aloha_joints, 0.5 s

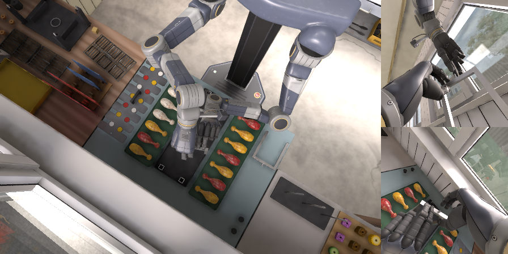R joints 6 96 -59 63 61 -90 31, 604 18 291, -4 1 -100, 94 34 -3, 31, tips 15 24 124, 24 70 125, 6 69 125, -10 40 66, -21 39 60. L joints 13 44 -79 87 -84 -84 87, 582 54 264, 94 34 0, -1 0 -100, 5, tips 15 -36 124, 24 -55 125, 6 -56 125, -11 -43 56, -22 -42 51. Torso joints 509. Base. Camera 703 85 1135, -18 -12 -98, -52 85 0
[0.232, 0.761, -1.375, 1.522, -1.461, -1.463, 1.527, 0.05, 0.015, -0.036, 0.124, 0.024, -0.055, 0.125, 0.006, -0.056, 0.125, -0.011, -0.043, 0.056, -0.022, -0.042, 0.051, 0.111, 1.668, -1.023, 1.095, 1.070, -1.563, 0.536, 0.32, 0.015, 0.024, 0.124, 0.024, 0.070, 0.125, 0.006, 0.069, 0.125, -0.010, 0.040, 0.066, -0.021, 0.039, 0.060, 0.509, 0.000, 0.000, 0.000]

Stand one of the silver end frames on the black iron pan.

[0.232, 0.762, -1.373, 1.523, -1.461, -1.462, 1.526, 0.00, 0.025, -0.089, 0.083, 0.016, -0.024, 0.106, 0.004, -0.028, 0.106, -0.011, -0.043, 0.056, -0.022, -0.042, 0.051, 0.127, 1.614, -1.033, 1.139, 1.048, -1.539, 0.555, 0.10, 0.016, 0.041, 0.120, 0.023, 0.059, 0.123, 0.006, 0.060, 0.122, -0.010, 0.041, 0.063, -0.021, 0.039, 0.057, 0.509, 0.000, 0.000, 0.000]
